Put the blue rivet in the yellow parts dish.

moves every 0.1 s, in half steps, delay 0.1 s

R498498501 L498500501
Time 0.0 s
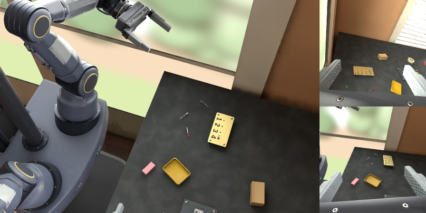C562 R483773323532527591594480473110e402724301 L495763452578526443447477418110e411711428

L503502495
L511508487503498503500
L527520471508498506500
L543532453511496509500
L553544439512494513500
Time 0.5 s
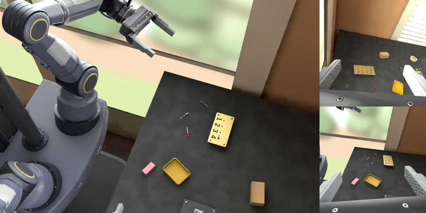C562 R483773323532527591594480473110e402724301 L499766447577530444449478417110e410711427

L556548434514494513484e496504487
L558552432514494513500e504500493
L556552434515492515479e511496503
L556554434515492515500e520492513
L553554439516494512475e533490522
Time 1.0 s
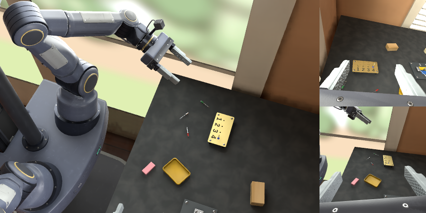C562 R483773323532526591594480473110e402724301 L515779429576547454456484412075e410712425

R499500502 L551558440514494513500e548490530
L550558442514494513500e562490536
L549558445514494513481e573492531
L546556450514494513500e576502481
L545560452514494513490e577514426
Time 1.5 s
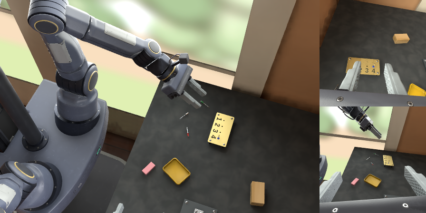C562 R483773323532527591594480473110e402724301 L528795413571560465462491408036e424709433

L543570454514494513500e577526397
L542576459514494513500
L535572471512496511500
L524562483508496508500
L514544492506498507500
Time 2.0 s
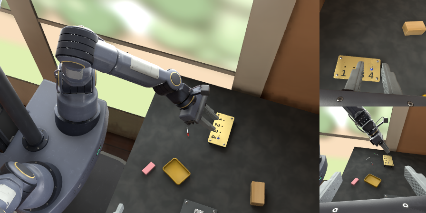C562 R484774323532526591594480473110e402724301 L539813403566572476467499405030e443716410

L505526496
L502512501501500502500
hold
hold
hold
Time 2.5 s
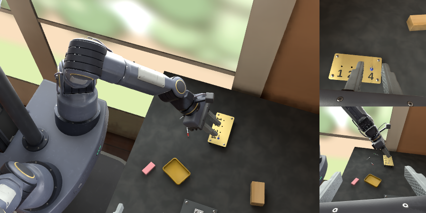C562 R483774323532526591594480473110e402724301 L541818402564574478468500405030e448720404

hold
L499498502
L497496503
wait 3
L504512501
L508526498
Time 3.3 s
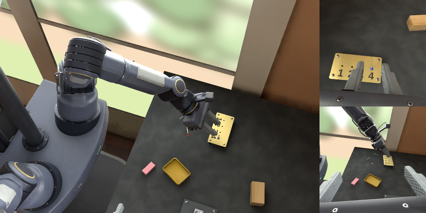C562 R483774323532526591594480473110e402724301 L540818402564574478468500405030e448720405

L510538497500498500500
L512540497
L510536499e521548442
L508528498e511554435
L504520499e505546445
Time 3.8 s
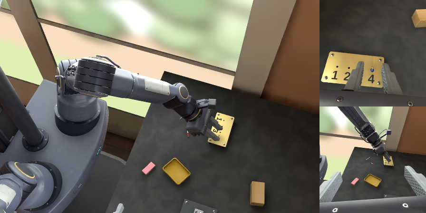C562 R484774323532527591594480473110e402724301 L543827401564574479469500405030e454729393

L502510499e503530466
L501504502
hold
hold
L499500502502500499469
hold
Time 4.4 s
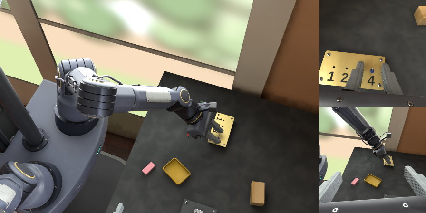C562 R483774323532526591594480473110e402724301 L544830400564574479469500405030e454736385

L499498502500500500500
hold
hold
hold
hold
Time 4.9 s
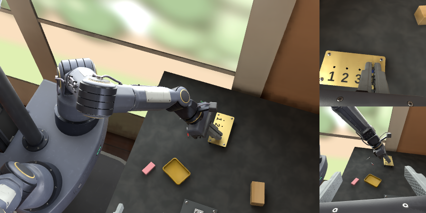C562 R483774323532526591594480473110e402724301 L544830400564574479469500405001e454735385

hold
L499492502
L499484502
L499472502
L499464502
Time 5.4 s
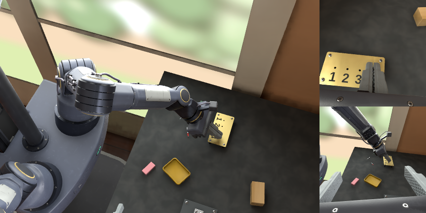C562 R483774323532526591594480473110e402724301 L544828400564574479469500405001e454734386

L499458502
L498460501
L500474500
hold
hold
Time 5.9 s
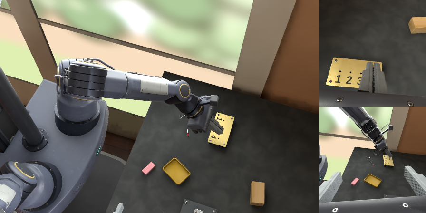C562 R483773323532526591594480473110e402724301 L544820400564574479469500405001e449727393

L499500502
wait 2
L488496495501502502500
L475494486501506504500
L453490472504512507500
L435490460505516511500
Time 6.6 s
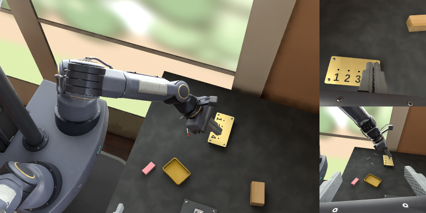C562 R483774323532526591594480473110e402724301 L542819399563575478467500406001e447726393

L421490450506520513500
L421494450506520513500
L421500450508520512500
L419506448508520512500
L420514452506520513500
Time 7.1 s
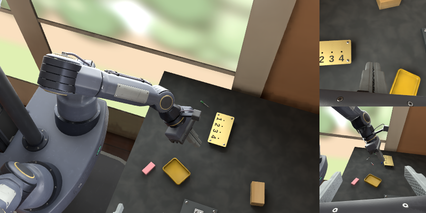C562 R483774323532526591594480473110e402724301 L522818386550582473451502413001e431723394

L425522455506520513500
L440536465505518511500
L460544476505516509500
L478544490
L491538496
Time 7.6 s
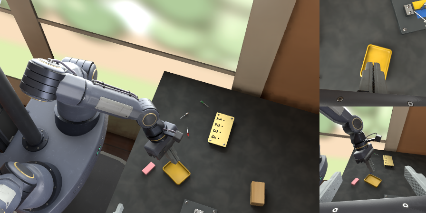C562 R483774323532526591594480473110e402724301 L505825376537588471437501422001e423724391

L496528501
L499516502
L499506502
hold
hold
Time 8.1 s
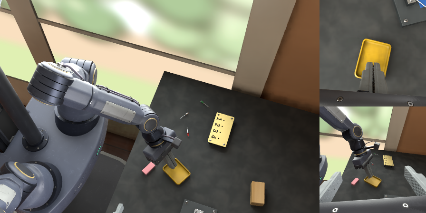C562 R483774323532526591594480473110e402724301 L504832375536589471436500423001e427725390

hold
L499498502501500502521
hold
hold
hold
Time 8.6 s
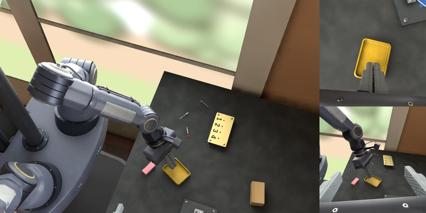C562 R483774323532526591594480473110e402724301 L504832375535589471436500423001e427726390

hold
hold
hold
hold
hold
hold
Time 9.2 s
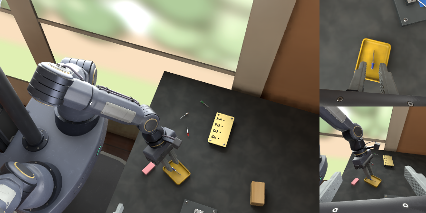C562 R483774323532526591594480473110e402724301 L504832375535589471436500423022e427726390

L501488502498500499504
L499470502
L495444505500500500540
L494416508500500500540
L490410509500500500540
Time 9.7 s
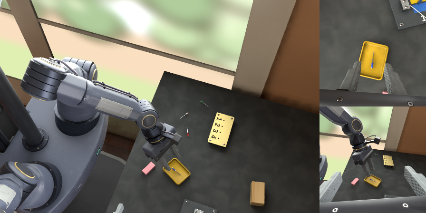C562 R483774323532526591594480473110e402724301 L504824376536589470436500423047e423724392

L490422509500500500540
L492450508500500500540
L495476505500500500527
hold
hold
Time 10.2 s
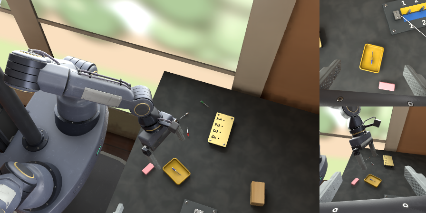C562 R483774323532526591594480473110e402724301 L502809377536589470436500423110e411722397

hold
hold
hold
hold
hold
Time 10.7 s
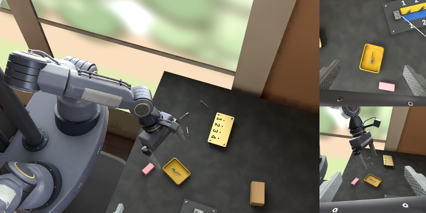C562 R483774323532526591594480473110e402724301 L502810377536589470436500423110e411722397

hold
hold
hold
hold
hold
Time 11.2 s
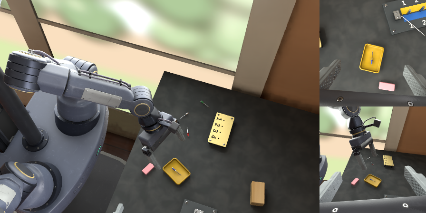C562 R483774323532526591594480473110e402724301 L502810377536589470436500423110e411722397

done
